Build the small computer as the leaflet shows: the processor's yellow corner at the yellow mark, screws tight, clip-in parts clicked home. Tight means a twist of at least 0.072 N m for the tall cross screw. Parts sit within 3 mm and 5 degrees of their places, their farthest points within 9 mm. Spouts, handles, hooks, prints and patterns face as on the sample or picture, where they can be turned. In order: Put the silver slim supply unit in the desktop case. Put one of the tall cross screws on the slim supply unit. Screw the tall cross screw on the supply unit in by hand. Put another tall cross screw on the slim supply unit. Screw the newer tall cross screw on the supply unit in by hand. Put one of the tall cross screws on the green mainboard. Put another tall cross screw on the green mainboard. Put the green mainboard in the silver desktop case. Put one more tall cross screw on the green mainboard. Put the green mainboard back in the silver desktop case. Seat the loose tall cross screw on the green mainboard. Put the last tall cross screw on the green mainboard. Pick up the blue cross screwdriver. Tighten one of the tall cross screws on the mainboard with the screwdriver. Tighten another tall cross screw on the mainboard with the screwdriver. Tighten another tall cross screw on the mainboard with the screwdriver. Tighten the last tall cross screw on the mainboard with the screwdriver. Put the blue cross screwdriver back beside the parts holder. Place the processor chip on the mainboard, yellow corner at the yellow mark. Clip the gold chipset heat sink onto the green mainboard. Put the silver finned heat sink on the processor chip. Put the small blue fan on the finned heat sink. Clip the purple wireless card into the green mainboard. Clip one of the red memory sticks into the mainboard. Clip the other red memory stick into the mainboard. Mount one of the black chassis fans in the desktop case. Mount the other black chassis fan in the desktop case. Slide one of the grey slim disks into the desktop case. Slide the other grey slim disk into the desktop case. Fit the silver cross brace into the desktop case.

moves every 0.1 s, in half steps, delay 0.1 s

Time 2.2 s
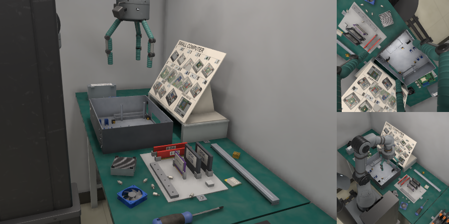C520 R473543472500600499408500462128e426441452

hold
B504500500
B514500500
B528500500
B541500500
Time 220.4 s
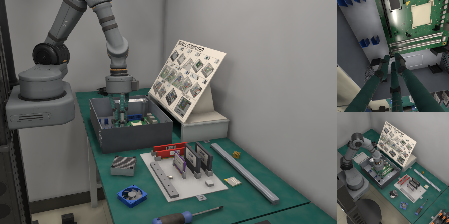C520 R460609494507598483561509579017e427486509

R501500502497500497500
hold
hold
hold
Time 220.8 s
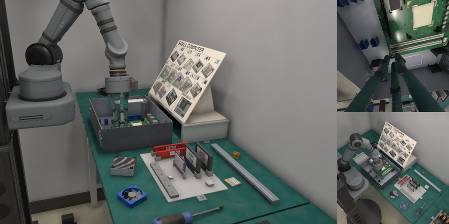C520 R460610494509597478562512578017e424487511

R500504500
R501508497
R501510497
R501508497
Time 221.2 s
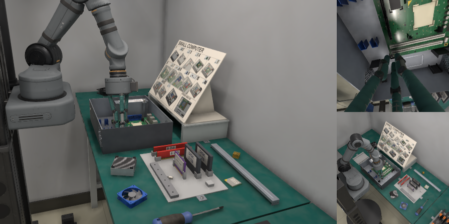C520 R460611494509597478562512578017e425488511

R500506500
R500506500
hold
hold
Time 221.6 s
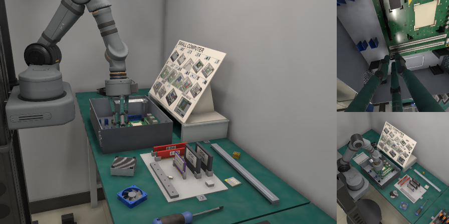C520 R460612494509597478562512578017e426489510

R500500500
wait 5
R498500501498500501492
hold
hold
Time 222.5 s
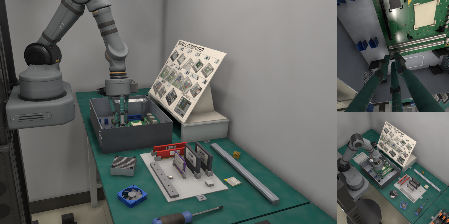C520 R460612494509597478562512578016e426489511

hold
hold
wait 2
R501498502
R499494503
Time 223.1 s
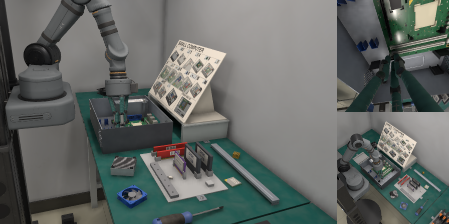C520 R460612494509597477562512578012e426489511

R497488503
R498484501
R498482501
R501482502
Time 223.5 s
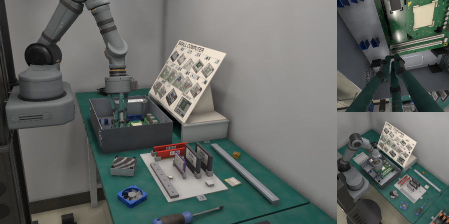C520 R460609494509597477562512578012e424487511

R500488500
R500496500
hold
hold
R501478497500494504500
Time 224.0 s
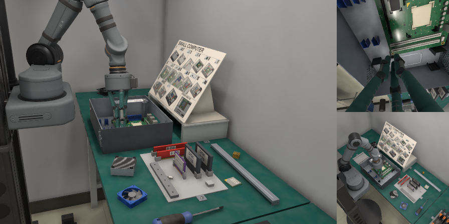C520 R460607494509597477562512578012e423485512

R504456494499486509500
R510442487501476513500
R515438479502468514500
R523442471502464516500
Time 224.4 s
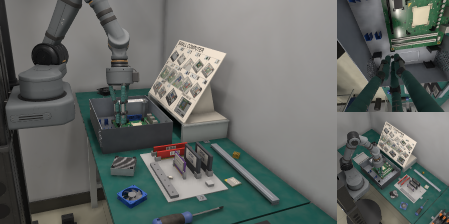C520 R461599493506597478553516583012e420481512

R528452463501464519500
R535464454502462521500
R543472446504460520500
R548482438506456519500
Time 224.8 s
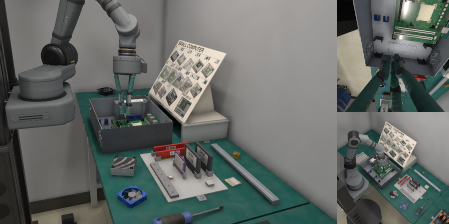C520 R467589486499598480527520594012e423479509

R553488429506454521500
R557498423506452521500
R560504420508450520500
R557512423510450520500
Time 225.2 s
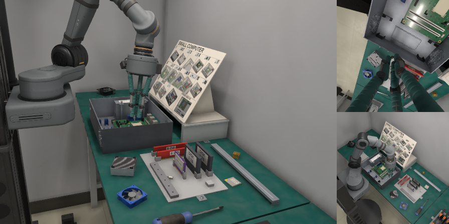C520 R478586471490598482492517598012e439482501

R553518429510450520500
R547526436510452520500
R542532444511456517500
R536540451512460514500
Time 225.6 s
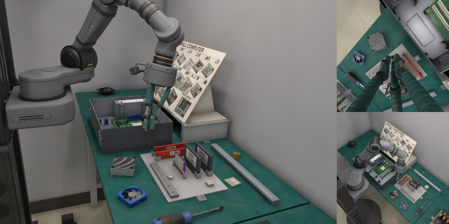C520 R489589456480597485456505589012e458489488

R531548459512462513500e558544457
R522558470512464513500e550546465
R517564478511466511500e543548472
R510560487509474507500e534540478
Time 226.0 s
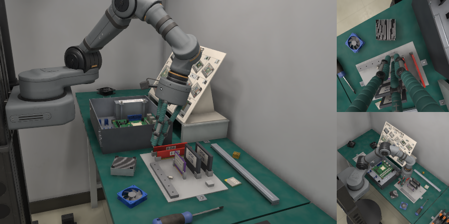C520 R496600447472595487433490573012e472498478

R504548494506482504500
R502526499
hold
hold
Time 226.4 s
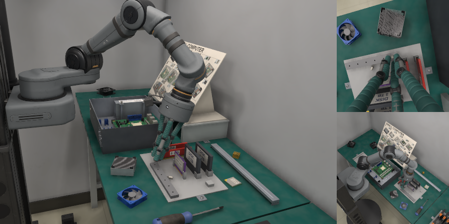C520 R498610445469594488424483563012e478505474

R499498498500500500500
hold
R500500500
hold
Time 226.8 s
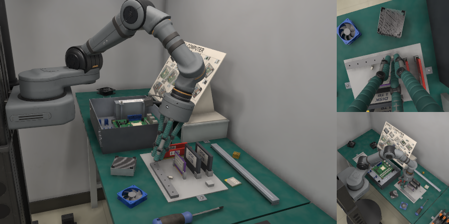C520 R498609445470594488424484563012e478505474

hold
hold
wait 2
R500506500
R500512500
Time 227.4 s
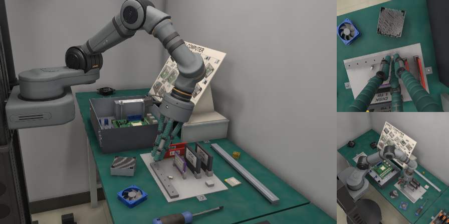C520 R498610445470594488424484563012e478505475

R499514498
R499510498
R499508498
hold
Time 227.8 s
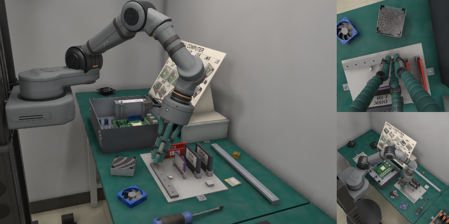C520 R498612445469594488424484563012e479506474

R502508499
R502510499
hold
hold
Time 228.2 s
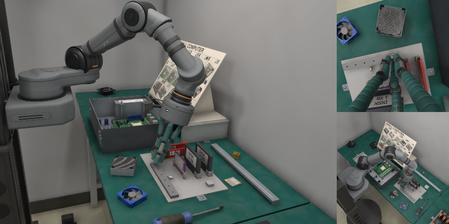C520 R498612445469594488424483563012e479507474

hold
R500504500
R500502500
R502500499
R502498499
hold
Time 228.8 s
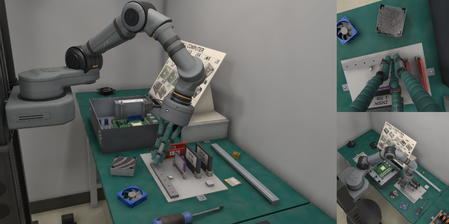C520 R498612445469594488424483563012e479507474

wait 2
R499500498
hold
R499502498
hold
R500502500
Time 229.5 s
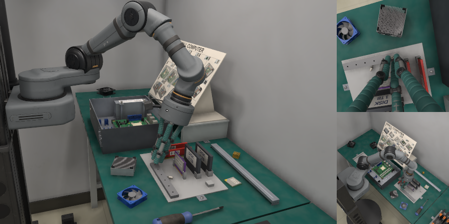C520 R498612445470594488424484563012e479507474

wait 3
R500502500
hold
R501504502
hold
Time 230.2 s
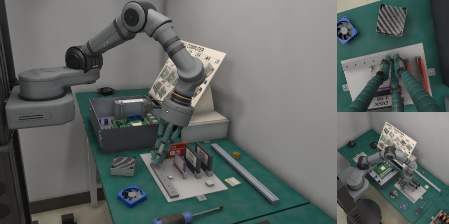C520 R498613445470594488424484563012e479507474

R500504500
R500504500
hold
hold
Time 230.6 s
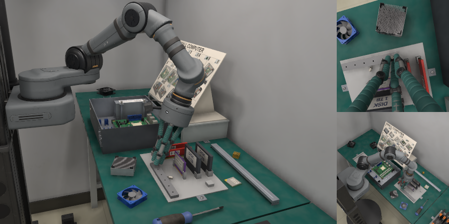C520 R498614445470594488424484563012e479507474

hold
R500500500500500500505
hold
hold
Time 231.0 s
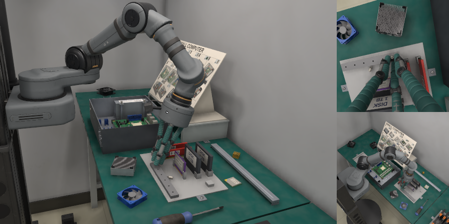C520 R498614445470594488424484563017e479507474

hold
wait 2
R500484500
R500468500
R500456500499506498500
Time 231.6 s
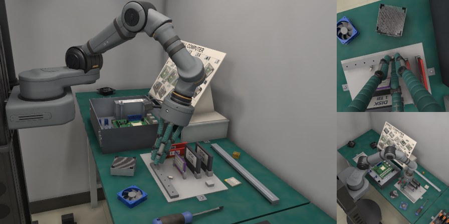C520 R498611445470594488424484563017e479507474

R498450505497516497513
R496446512493526494500
R493448520493532492500
R489452532490540491500
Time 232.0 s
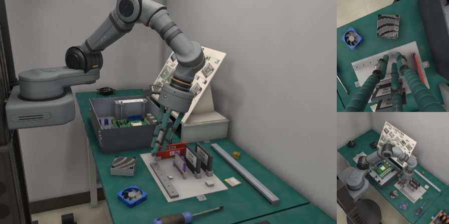C520 R497601446472595488433489573028e475500476

R486456545490546491500
R480462562489554489500
R475470572488560487500
R473478582488564487500
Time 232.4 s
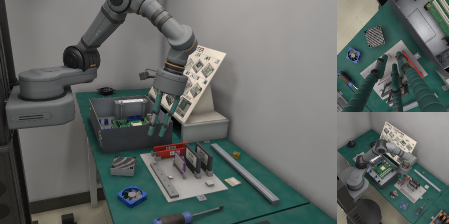C520 R493592457476597490463500593030e466493484

R470486587489566489500
R468494597489568489500
R466500604490572487500e436486560
R463506607492576486500e437494558
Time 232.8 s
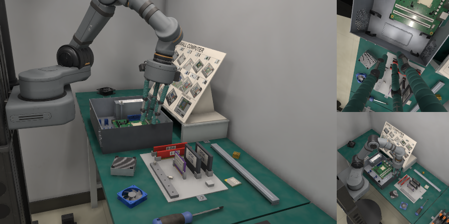C520 R487590477482598492511510599030e454488496

R463508607493578488500
R465510605493578488500
R465510605496578489500
R465510607497578488500
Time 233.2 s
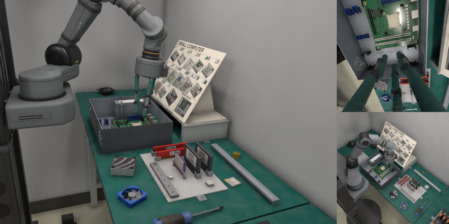C520 R479592499488599495564511576030e441486508

R465512605498578490500
R465516600498578490500
R469522594500576489500
R473532578503568490500
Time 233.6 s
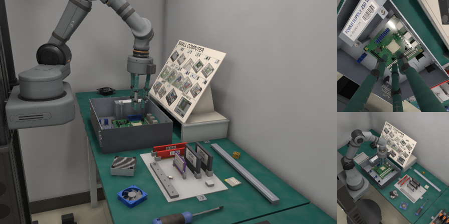C520 R471595521495600497595506529030e430485517

R481540559503558492500
R489542537502544495500
R495538519503530497500
R498522505502516499500
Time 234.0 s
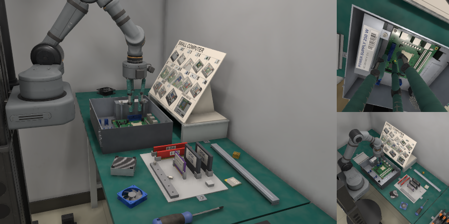C520 R467603533500600499600500492030e427487522

hold
R500500500
R500500500
R500502500
R502512499
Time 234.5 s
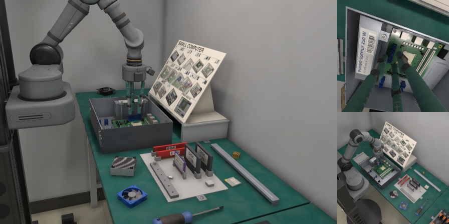C520 R467605533500600500599500487030e428489523

R500526500
R500534500
R500534500499500498500
R500526500
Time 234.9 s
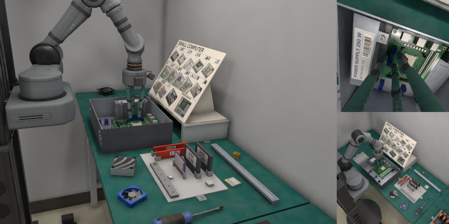C520 R467610533500600500599500487030e431491523

R500518500
hold
R500502500
hold
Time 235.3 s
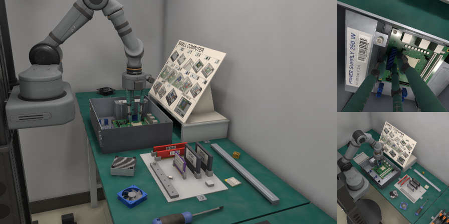C520 R467614533500600500599500487030e433493524

R500500500500500500470
R500500500
hold
hold
hold
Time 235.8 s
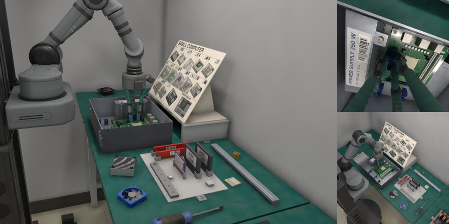C520 R467614533500600500599500487022e433493524

hold
hold
hold
hold
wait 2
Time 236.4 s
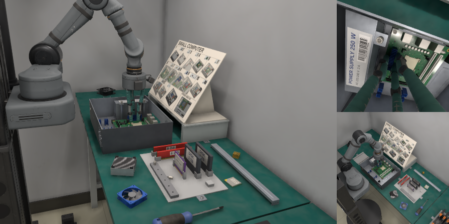C520 R467614533500600500599500487022e433493524

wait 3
R500498500
R500496500
R500492500
R500490500
R500490500
R500490500
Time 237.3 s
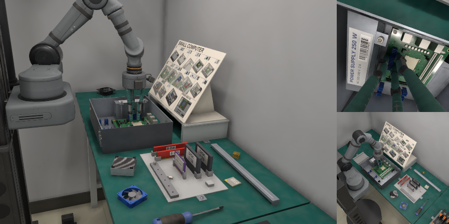C520 R467613533500600500599500487022e433492524

R500490500
R500500500501500497500
hold
hold
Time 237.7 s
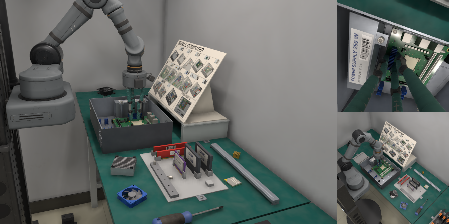C520 R467612533500600500599500487021e433492524

hold
hold
hold
hold
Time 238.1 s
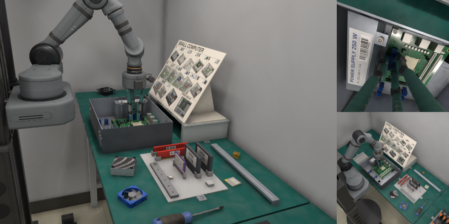C520 R467613533500600500599500487021e433492524

hold
R500496500
hold
R500494500
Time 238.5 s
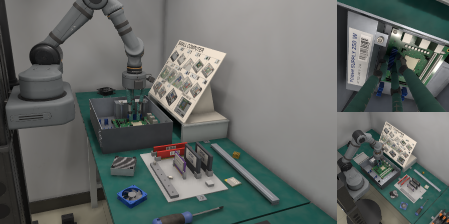C520 R467613533500600500599500487021e433492524

hold
hold
hold
R499492498501500497500
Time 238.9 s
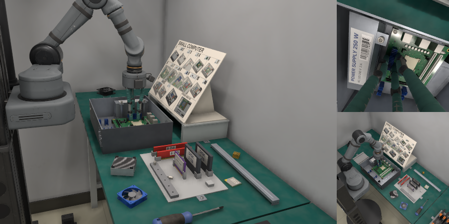C520 R467612533500600500599500487021e433492524

R499484498502500495500
R497478497
R497478499500498496500
R498474501
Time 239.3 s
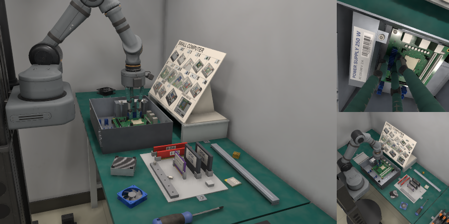C520 R467610533502600502599498487021e430490523

R496470501
R497468497
R498466494
R500462496
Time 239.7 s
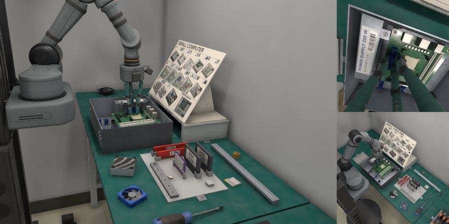C520 R466604533503600502599497488021e426487522

R501458497
R501454497
R501452497
R500454500
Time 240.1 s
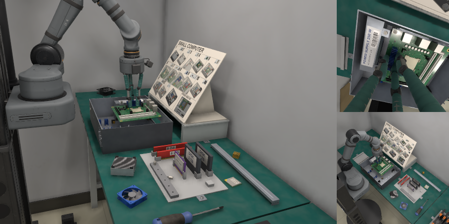C520 R466595532503600502599497488021e421483520

R500460500
R500476500
hold
hold
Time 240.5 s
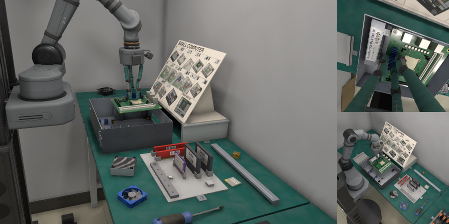C520 R466588532503600502599497488021e417481520

hold
hold
R489494515
R478488530
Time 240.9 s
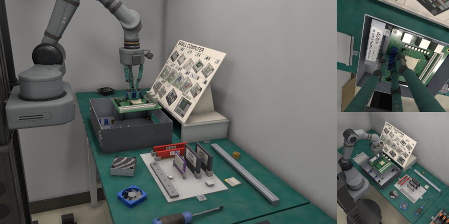C520 R466588532503600502599497488021e417481520

R468486543
R462488550
R458492556
R456494561
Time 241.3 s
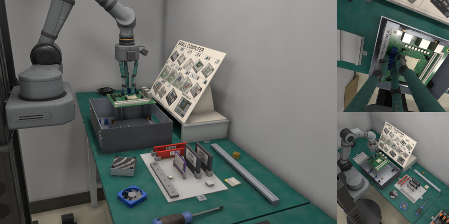C520 R459585541503600501599497487021e412480522

R453496564
R453498564
R453500564
R453500564
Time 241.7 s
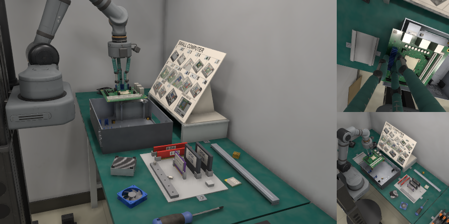C520 R449585555503600501599497488021e406480526

R453498564
R451498565
R453498564
R451498565
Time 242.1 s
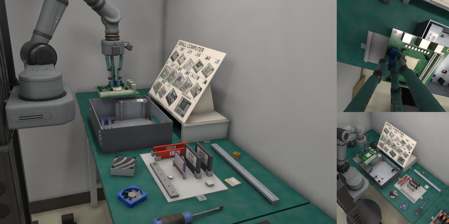C520 R439585569504600501599497488021e402481531

R453498564500500500500
R453502564
R455512559
R459522553
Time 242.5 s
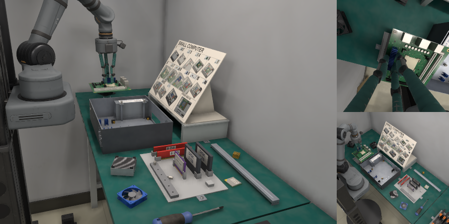C520 R428586582504600501599497487021e398484538

R470538542
R480550532
R487556522
R491554515
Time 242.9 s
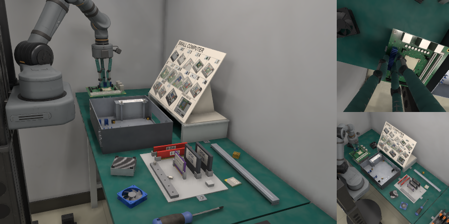C520 R422595591503600501599497488021e397488546

R495552509
R497548503
R498544501
R499536498498500501500
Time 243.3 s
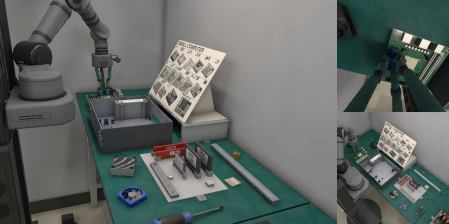C520 R421606593503600501599497488021e399494552

R501520497
hold
hold
hold
hold
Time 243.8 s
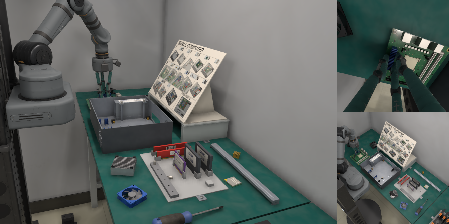C520 R421610593503600501599497488021e400496554

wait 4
R500502500
R502508499498502501500
R502510499
R500508500
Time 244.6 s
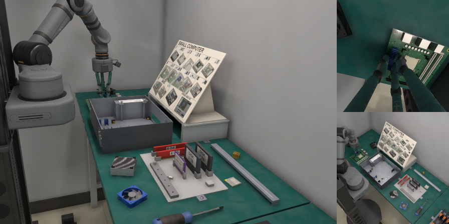C520 R421611593502600501599498487021e401497554

hold
R499500498
hold
hold
